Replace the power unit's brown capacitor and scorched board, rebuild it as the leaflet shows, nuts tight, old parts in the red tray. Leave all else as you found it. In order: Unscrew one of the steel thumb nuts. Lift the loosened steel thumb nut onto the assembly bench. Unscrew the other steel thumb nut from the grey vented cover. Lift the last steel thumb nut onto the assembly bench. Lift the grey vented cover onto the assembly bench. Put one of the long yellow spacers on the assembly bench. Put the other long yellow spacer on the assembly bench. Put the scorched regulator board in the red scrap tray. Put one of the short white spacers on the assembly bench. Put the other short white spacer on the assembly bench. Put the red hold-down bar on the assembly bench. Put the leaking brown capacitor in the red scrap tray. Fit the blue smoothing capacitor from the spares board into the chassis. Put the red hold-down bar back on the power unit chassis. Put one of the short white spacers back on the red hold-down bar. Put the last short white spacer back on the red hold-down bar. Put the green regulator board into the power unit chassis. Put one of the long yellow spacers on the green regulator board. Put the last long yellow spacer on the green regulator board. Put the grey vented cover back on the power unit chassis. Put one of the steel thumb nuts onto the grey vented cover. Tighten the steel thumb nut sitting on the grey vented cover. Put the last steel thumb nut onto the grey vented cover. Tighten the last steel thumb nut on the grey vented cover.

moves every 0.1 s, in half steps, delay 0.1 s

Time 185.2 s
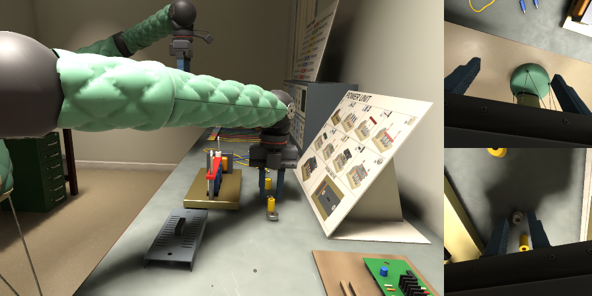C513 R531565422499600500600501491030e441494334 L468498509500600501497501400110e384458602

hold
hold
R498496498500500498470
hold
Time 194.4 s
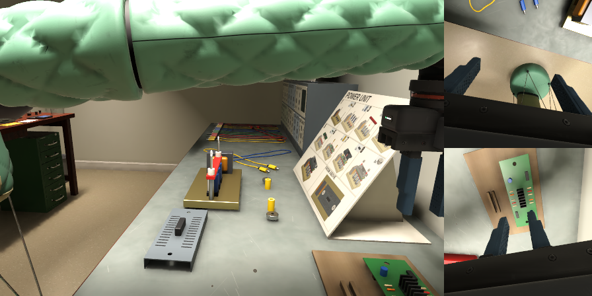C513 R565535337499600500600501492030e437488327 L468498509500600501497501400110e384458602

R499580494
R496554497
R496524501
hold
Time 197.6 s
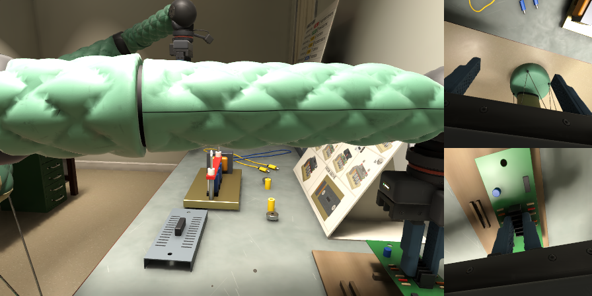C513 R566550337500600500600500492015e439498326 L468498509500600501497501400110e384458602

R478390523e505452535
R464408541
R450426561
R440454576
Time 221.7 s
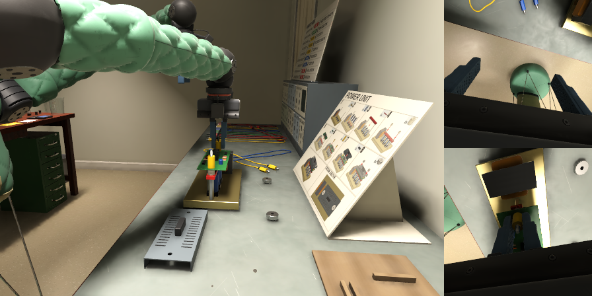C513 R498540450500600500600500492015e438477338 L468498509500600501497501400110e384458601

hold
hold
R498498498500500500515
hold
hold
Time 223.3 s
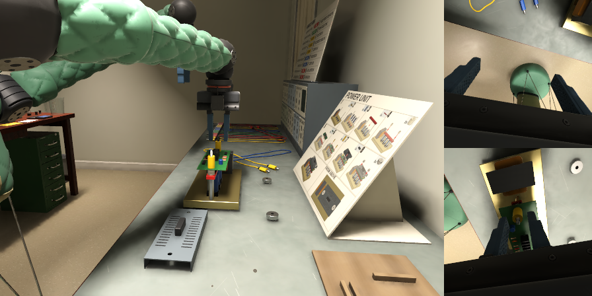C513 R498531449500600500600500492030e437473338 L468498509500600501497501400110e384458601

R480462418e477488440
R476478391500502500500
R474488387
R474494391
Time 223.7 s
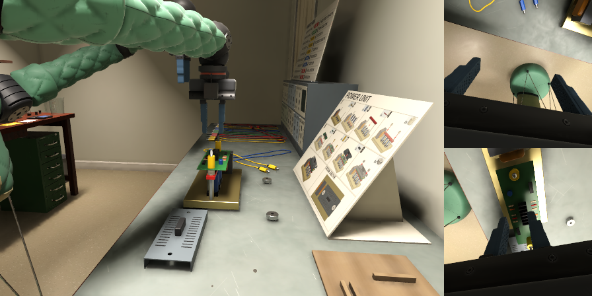C513 R494526430500600500600500492030e430471320 L468497508500600501497501400110e384458601

R474496391e460512417
R472498391e457514419
R472498391e455516421
R474498389e453516424
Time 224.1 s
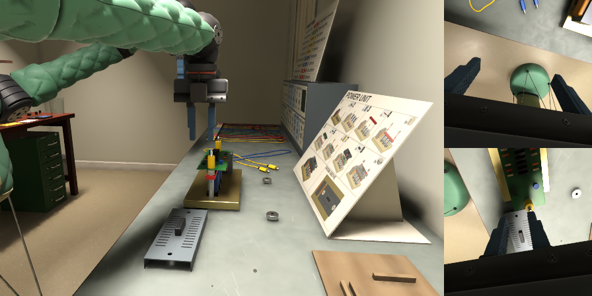C513 R489526410500600500600500492030e422472305 L468498509500600501497501400110e384458602

R474502389e450520426
R473520393e450528428
R476540405
R483568427
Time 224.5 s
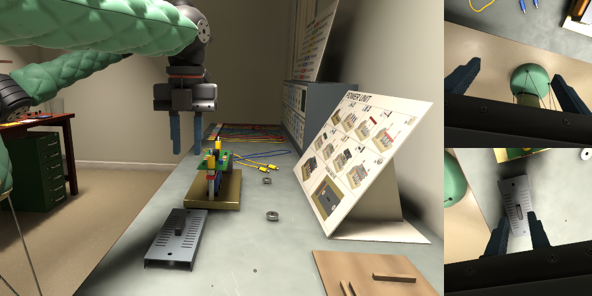C513 R484529387500600500600500491030e409475287 L468497508500600501497501400110e384458602

R489586450
R494588475e500540488
R495572491
R496538499
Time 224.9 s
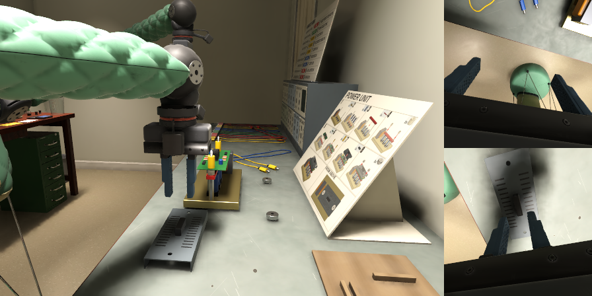C513 R482547378500600500600500492030e404484279 L468498508500600501497501400110e384458602

hold
R498496500
hold
R500500500
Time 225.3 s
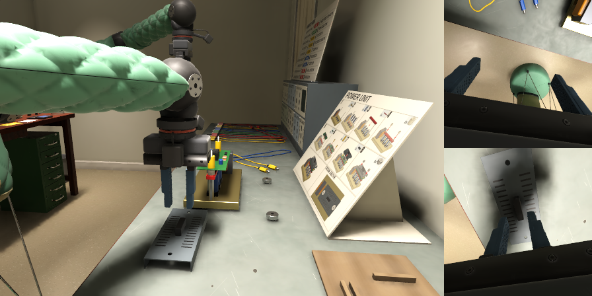C513 R482550378500600500600500491030e404486278 L468497508500600501497501400110e384458602

R498516500
R498532498
R498542498
R498542498
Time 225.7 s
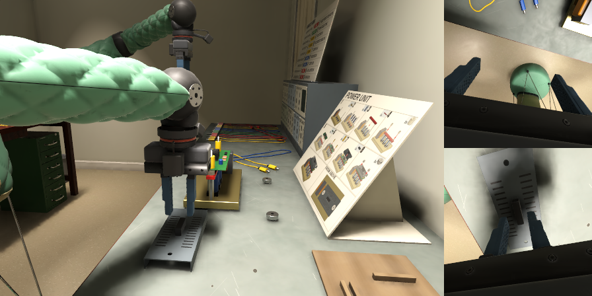C513 R482556378500600500600500492030e405489278 L468498508500600501497501400110e384458602

R498532500
R498522500
R498508500
hold
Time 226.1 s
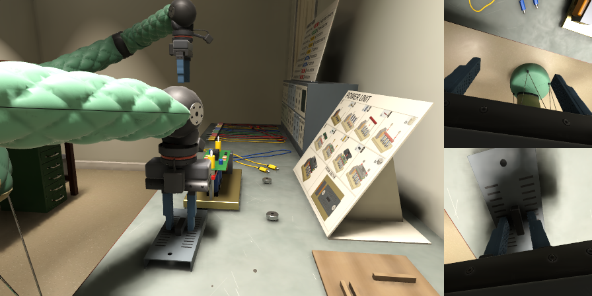C513 R482562378500600500600500492030e405491278 L468498508500600501497501400110e384458602

hold
R498496500500502500470
hold
hold
R498498498
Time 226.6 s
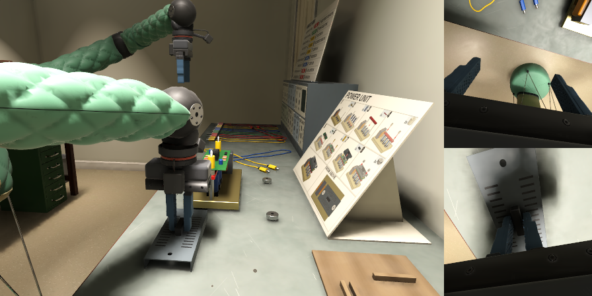C513 R482562378500600500600500491012e405491278 L468498508500600501497501400110e384458602

hold
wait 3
R498486500
R498470500
R498452500e503480507
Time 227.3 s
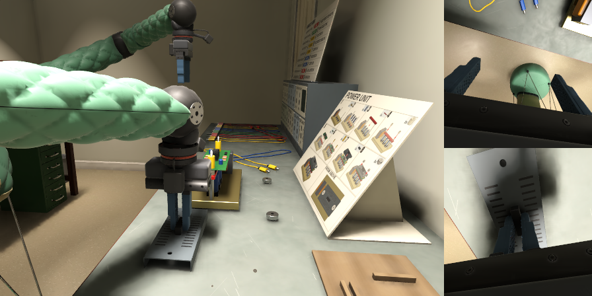C513 R482560378500600500600500491011e405490278 L468498508500600501497501400110e384458602

R498436500e503474508
R498412500e501470508
R498392500e501466510
R498384500e500460512
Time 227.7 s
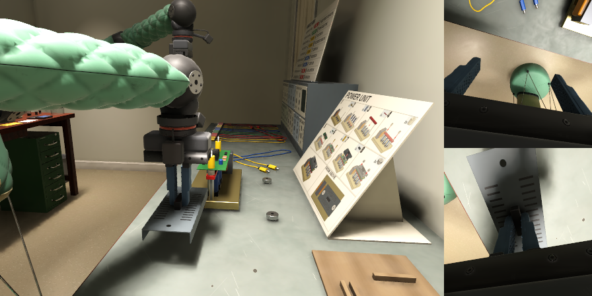C513 R482543378500600500600500491011e403483279 L468498508500600501497501400110e384458602

R498384500e500456514
R500382502e503456519
R501384508e509458524
R506390527e521458537
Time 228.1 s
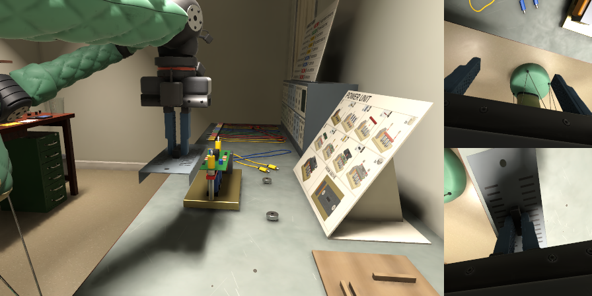C513 R482522378500600500600500491011e402476280 L468498508500600501497501400110e384458602

R511404546e533456553
R518426571e547464568
R523446590e557468581
R527472603e563476590
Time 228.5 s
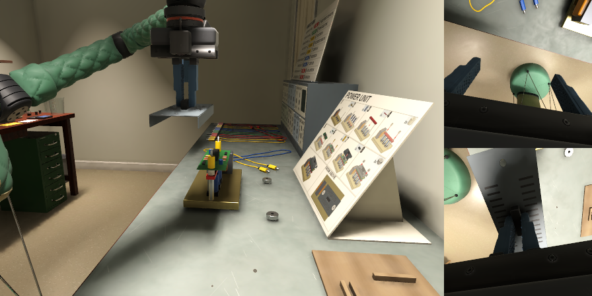C513 R486503393500600500600500491011e410464293 L468498509500600501497501400110e384458602

R527486607e563486592
R526496609e563492596
R527504603e559498596
R526524597e556510589
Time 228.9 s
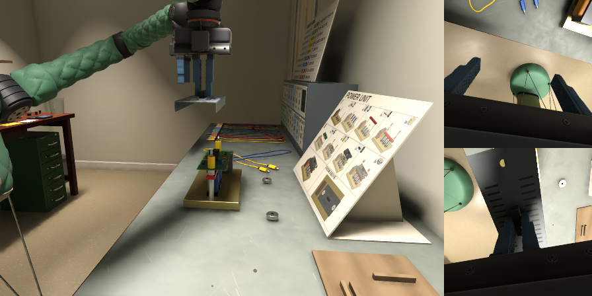C513 R493502416499600500600501491011e421460312 L468498509500600501497501400110e384458602

R522546584
R515574563
R511590538
R504590515
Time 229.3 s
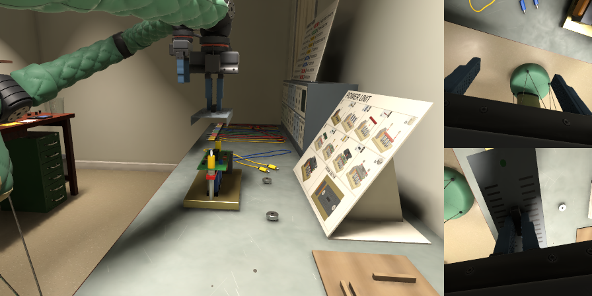C513 R496514430500600500600500491011e428463322 L468498509500600501497501400110e384458601

R497574504e519540509
R496538497e511522508
hold
hold
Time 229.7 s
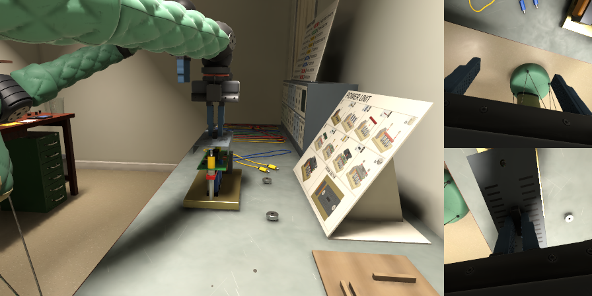C513 R497528431500600500600500491011e431470323 L468498508500600501497501400110e384458601

hold
R498506498500498500500
R498516498
R498518498
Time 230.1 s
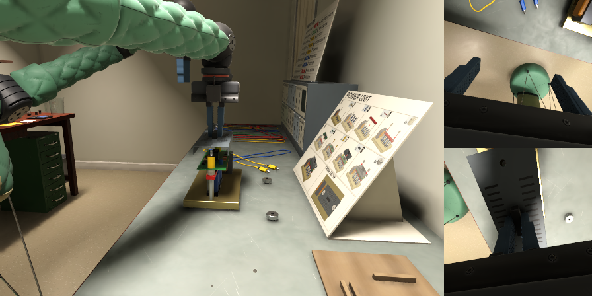C513 R497529431500600500600500491011e431470323 L468498509500600501497501400110e384458601

R498512498
R496504497
hold
hold
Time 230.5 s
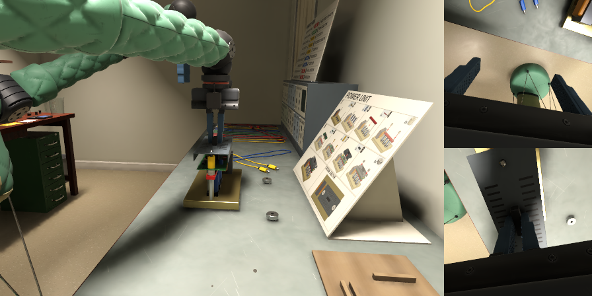C513 R497532431500600500600500492011e431472322 L468498509500600501497501400110e384458601

hold
R498500500
R498506500
R498508498
R498506498
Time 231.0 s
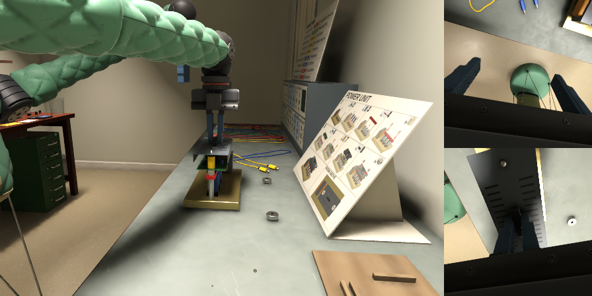C513 R497533431500600500600500492011e431473322 L468498509500600501497501400110e384458601

R498502498
hold
hold
R498500498500500500517
hold
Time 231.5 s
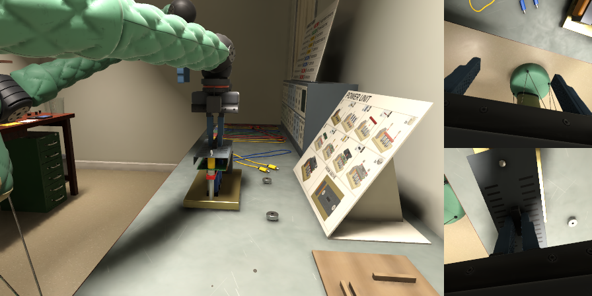C513 R497534431500600500600500492011e432473322 L468498509500600501497501400110e384458601

hold
hold
hold
hold
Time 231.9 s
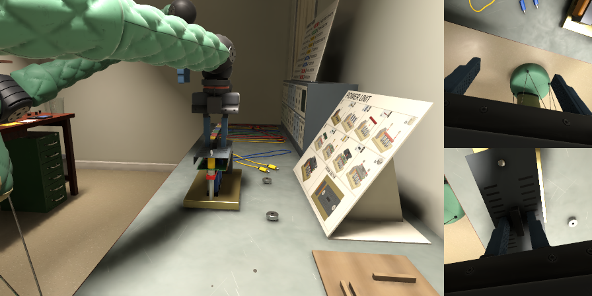C513 R497534431500600500600500492028e432474322 L468498509500600501497501400110e384458601

R496478499
R498458500500500498508
R504428503
R513406508e502466531
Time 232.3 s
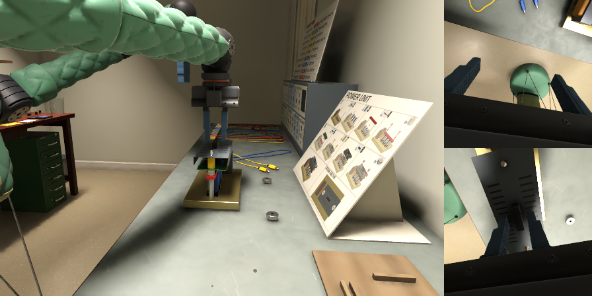C513 R497529431500600500600500492028e431472322 L468498509500600501497501400110e384458601

R529402521e510464554
R548416531e519474574
R566442544
R579462552
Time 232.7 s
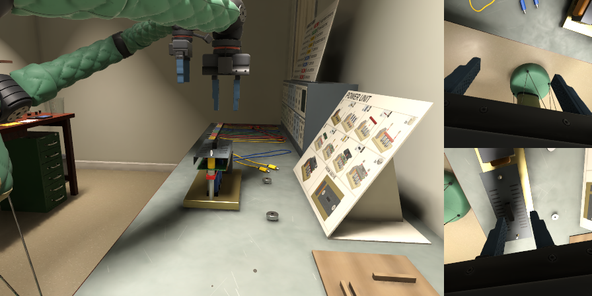C513 R505511437500600500600500492036e432464331 L468498509500600501497501400110e384458602

R585486555
R585502555
R579526552
R572546549
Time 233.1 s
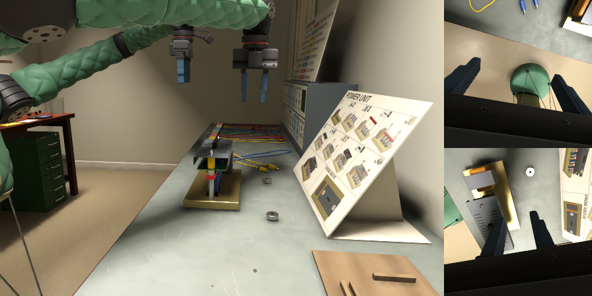C513 R523509449500600500600500491036e438465351 L468498509500600501497501400110e384458601

R554574534
R532590519
R515604506
R504604501e516560515
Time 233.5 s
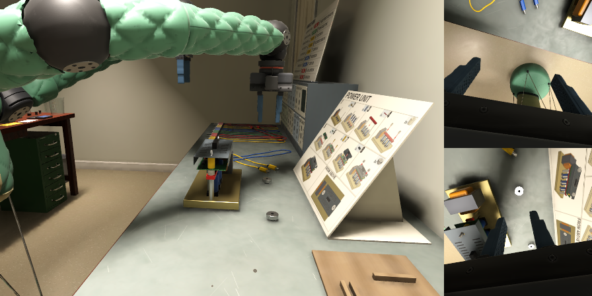C513 R534525456500600500600500492036e443474365 L468498509500600501497501400110e384458601

R498606498e515558510
R496604499
R498592500
R498574498
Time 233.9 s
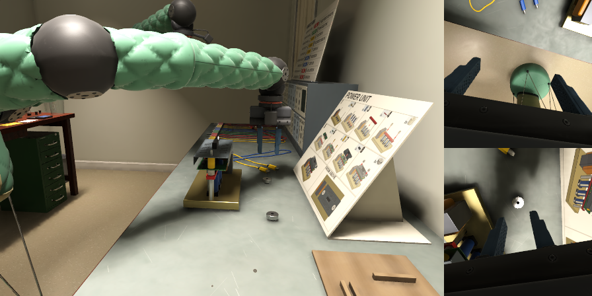C513 R534547456500600500600500491036e445484364 L468498509500600501497501400110e384458601

R496538497
R496510497
hold
hold
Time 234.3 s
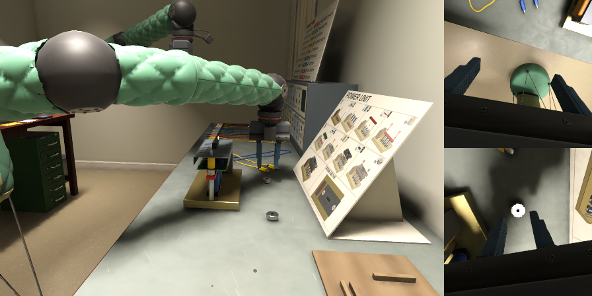C513 R534555456500600500600500492036e446489363 L468498509500600501497501400110e384458601

hold
hold
R498516498
R498534498
R498544498
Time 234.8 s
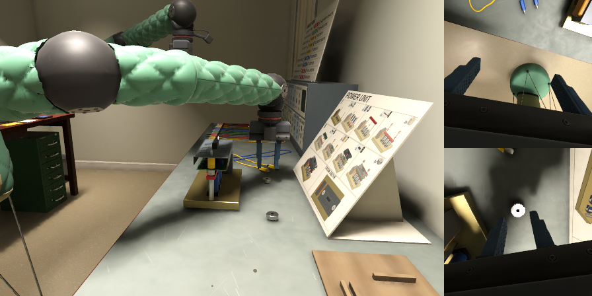C513 R534556456501600500600499492036e446490363 L468498509500600501497501400110e384458601

R498542498
R496534497
R496520497
hold
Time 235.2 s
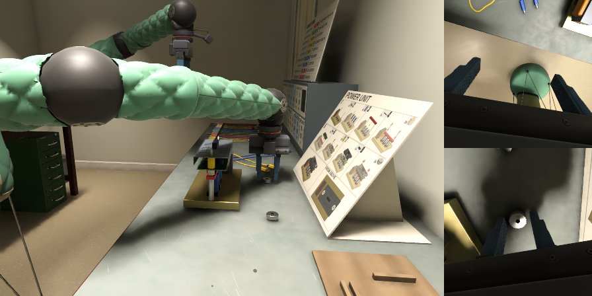C513 R534566456500600500600500492036e447495363 L468498509500600501497501400110e384458601

hold
R498496500500500500485
hold
R498498498
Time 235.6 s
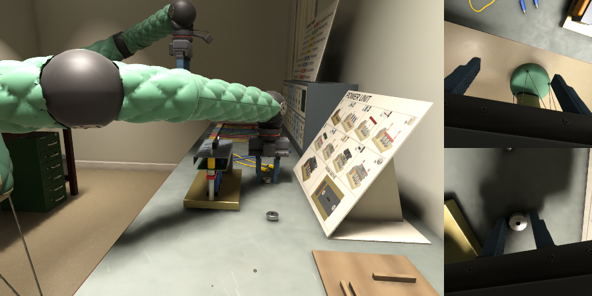C513 R534567456500600500600500492036e447496363 L468498509500600501497501400110e384458601

hold
hold
hold
R498484498
R498470498
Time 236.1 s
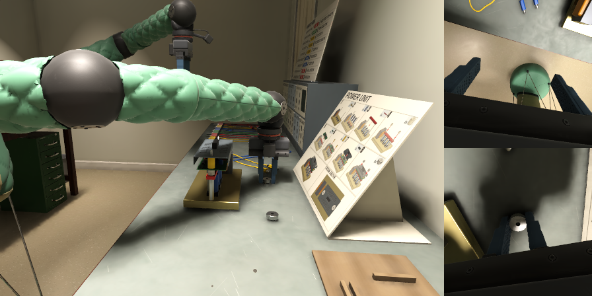C513 R534567456500600500600500492024e447495363 L468498509500600501497501400110e384458601

R498452500
R496438499500494500500
R496416499502456500500
R496400497500414500500
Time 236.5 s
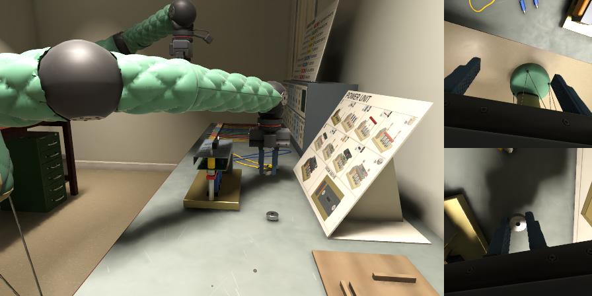C513 R534559456500600500600500493024e446491363 L468498509500600501497501400110e384458601

R494390497500392500500
R486392498500388500500e497470520
R469400493500390500500e494468501
R449406488500388500500e492468485
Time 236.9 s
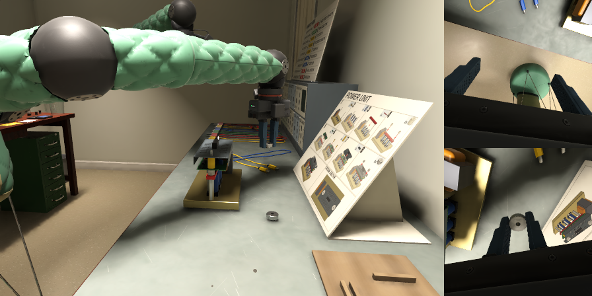C513 R532535456500600500574500567024e444481361 L468498509500600501497501400110e384458601

R425428485500388502500
R408450482500388502500
R398474481500388500500
R398488481500392500500
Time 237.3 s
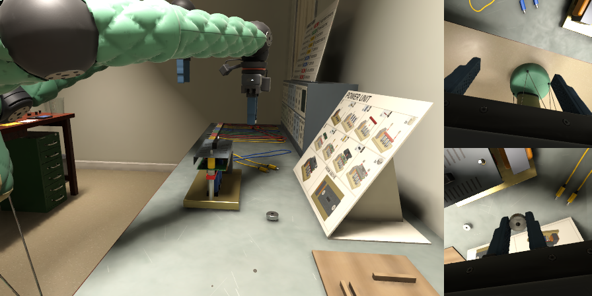C513 R519522453500600500512500599024e442477352 L468498509500600501497501400110e384458601

R407496484500406502500
R425498487500424502500e495514467
R455500491500456502500
R482500495500484502500
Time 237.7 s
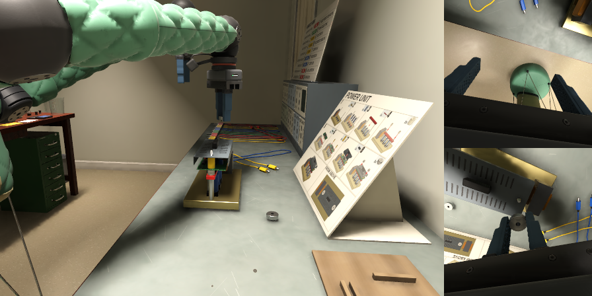C513 R499521450501600500443500582024e439478338 L468498509500600501497501400110e384458601

hold
hold
hold
R496496497
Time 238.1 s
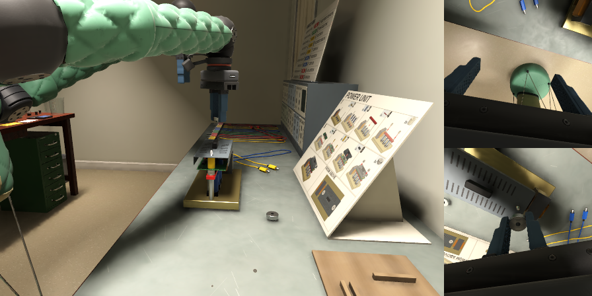C513 R498521450500600500440500580024e439478338 L468498509500600501497501400110e384458601

hold
R496496497
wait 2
R496516497
R496534497
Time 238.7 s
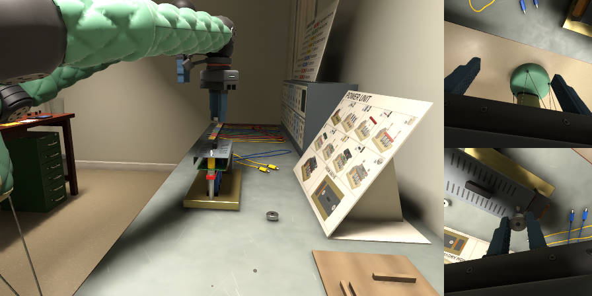C513 R498522450500600500440500580024e439479338 L468498509500600501497501400110e384458601

R496544497
R498538498
R498528498
R498516498
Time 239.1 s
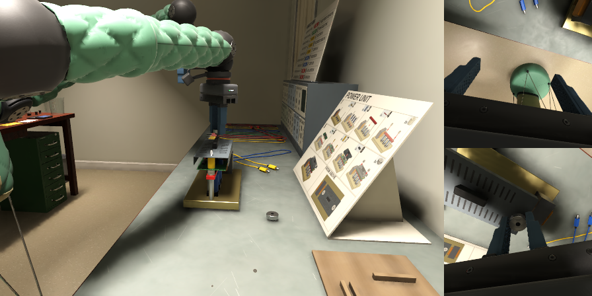C513 R498531450500600500440500580024e440482337 L468498509500600501497501400110e384458601

hold
hold
hold
R496486497
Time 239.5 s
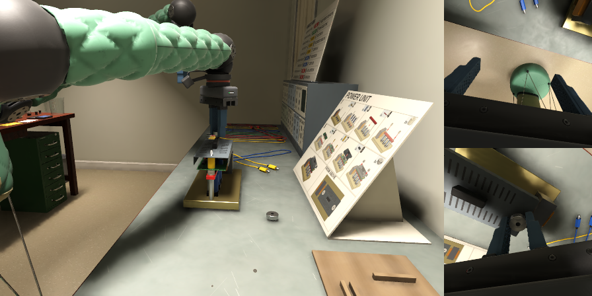C513 R498531450500600500440500580024e440483337 L468498509500600501497501400110e384458601

R496468497
R498452498
R496452499
R496468499
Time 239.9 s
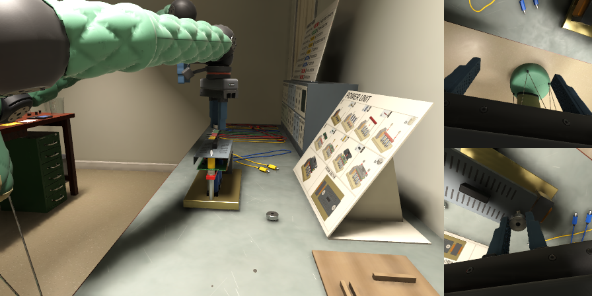C513 R498525449500600500440500580024e439481337 L468498509500600501497501400110e384458601

hold
hold
hold
hold
